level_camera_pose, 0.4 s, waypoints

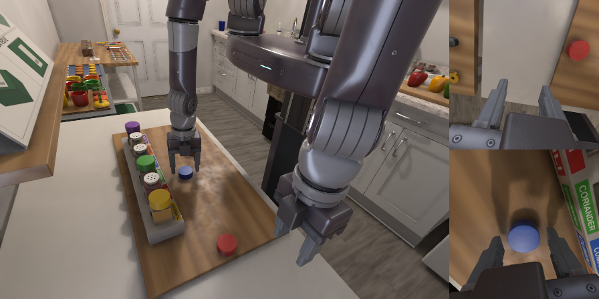R -93 452 542, 0 100 0, -97 0 -23, 63. L 141 332 216, 0 100 0, -47 0 88, 47. Base. Camera 495, 4 57 82, 100 -7 0
R477613386500600500403500477063 L535583304500600500453500588047 B500500500

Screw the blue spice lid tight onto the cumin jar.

R477616385500600500403500477063
